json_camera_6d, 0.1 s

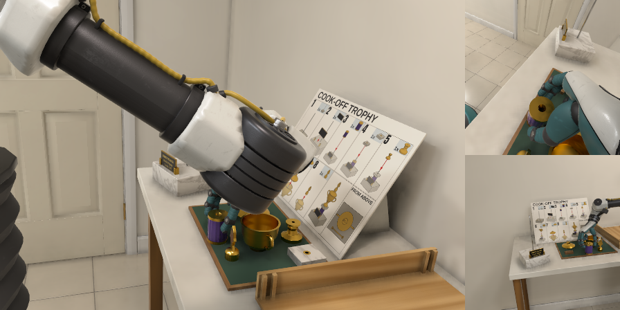R -29 130 930, -42 90 14, -41 -33 85, 54, tips 15 12 124, 24 82 125, 6 81 126, -10 40 66, -21 39 60. Base. Camera 498, 6 -94 -34
{"arm": {"position": [-0.029, 0.130, 0.930], "rotation": [-0.809, -0.297, -0.508, -0.415, -0.325, 0.850], "gripper": 0.054, "thumb": [0.015, 0.012, 0.124], "index": [0.024, 0.082, 0.125], "middle": [0.006, 0.081, 0.126], "ring": [-0.010, 0.040, 0.066], "little": [-0.021, 0.039, 0.060]}, "base": [0.000, 0.000, 0.000]}

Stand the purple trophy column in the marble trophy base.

{"arm": {"position": [-0.029, 0.130, 0.931], "rotation": [-0.809, -0.297, -0.508, -0.414, -0.326, 0.850], "gripper": 0.053, "thumb": [0.015, 0.015, 0.124], "index": [0.024, 0.079, 0.125], "middle": [0.006, 0.079, 0.126], "ring": [-0.010, 0.040, 0.066], "little": [-0.021, 0.039, 0.060]}, "base": [0.000, 0.000, 0.000]}
